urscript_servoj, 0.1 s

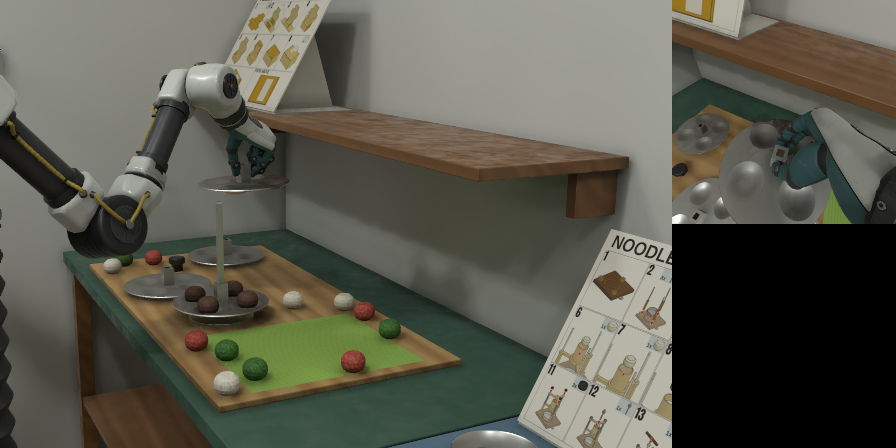R joints 35 16 105 16 -93 44, 587 -290 275, 24 39 -89, 86 -51 1, 15, tips 14 30 124, 24 59 126, 6 61 125, -10 42 56, -22 42 51. Torso joints 388. Base. Camera -818 -1224 540, 86 45 -22, 47 -89 1
servoj([0.6053, 0.2802, 1.8353, 0.2752, -1.6241, 0.7723])
rq_move(215)
set_thumb([0.014, 0.030, 0.124])
set_index([0.024, 0.059, 0.126])
set_middle([0.006, 0.061, 0.125])
set_ring([-0.010, 0.042, 0.056])
set_little([-0.022, 0.042, 0.051])
set_torso([0.388])
set_base([0.000, 0.000, 0.0000])

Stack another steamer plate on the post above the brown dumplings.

servoj([0.5167, 0.3996, 2.0310, 0.3688, -1.7152, 0.9037])
rq_move(254)
set_thumb([0.019, 0.061, 0.111])
set_index([0.021, 0.043, 0.119])
set_middle([0.005, 0.048, 0.119])
set_ring([-0.011, 0.042, 0.056])
